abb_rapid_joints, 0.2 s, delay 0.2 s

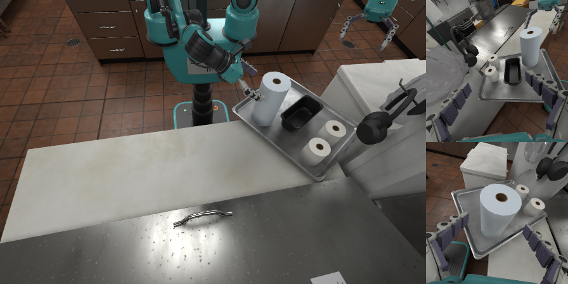R joints -16 25 145 52 75 101, 462 150 186, 3 80 -60, 100 -4 0, 116. L joints 70 25 129 59 105 72, 384 519 276, 69 -53 -50, -66 -74 -14, 116. Torso joints 256. Camera 962 -101 684, -50 10 -86, 14 99 4
T_ROB_R: MoveAbsJ [-16.2,25.1,144.7,51.7,75.2,101.3], vmax, fine, tool0;
T_ROB_R: g_MoveTo 115.8;
T_ROB_L: MoveAbsJ [69.7,25.0,128.6,59.2,104.6,72.2], vmax, fine, tool0;
T_ROB_L: g_MoveTo 116.0;
Set_torso [255.7];

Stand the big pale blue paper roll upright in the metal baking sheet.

T_ROB_R: MoveAbsJ [-11.8,17.2,136.6,52.6,78.6,98.5], vmax, fine, tool0;
T_ROB_L: MoveAbsJ [69.6,25.0,128.5,59.1,104.5,72.3], vmax, fine, tool0;
